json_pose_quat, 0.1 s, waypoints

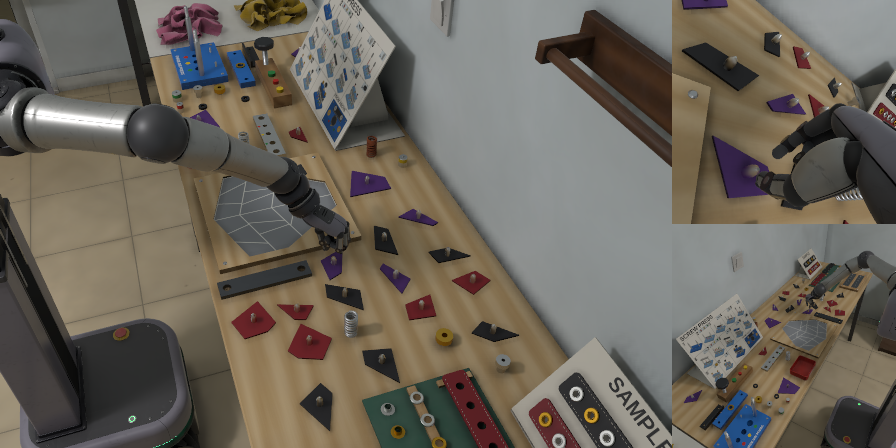R 587 -292 42, 0 0 -100, 80 -60 0, 8, tips 12 24 104, 13 54 105, 5 37 62, -9 34 56. Base. Camera 293 -1204 1002, 23 69 -68, 95 -32 -1
{"arm": {"position": [0.587, -0.292, 0.042], "rotation": [0.001, 0.895, 0.445, 0.000], "gripper": 0.008, "thumb": [0.012, 0.024, 0.104], "index": [0.013, 0.054, 0.105], "middle": [0.005, 0.037, 0.062], "ring": [-0.009, 0.034, 0.056]}, "base": [0.000, 0.000, 0.000]}

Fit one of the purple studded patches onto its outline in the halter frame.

{"arm": {"position": [0.585, -0.292, 0.020], "thumb": [0.013, 0.024, 0.104], "index": [0.013, 0.053, 0.105], "middle": [0.005, 0.036, 0.062]}}
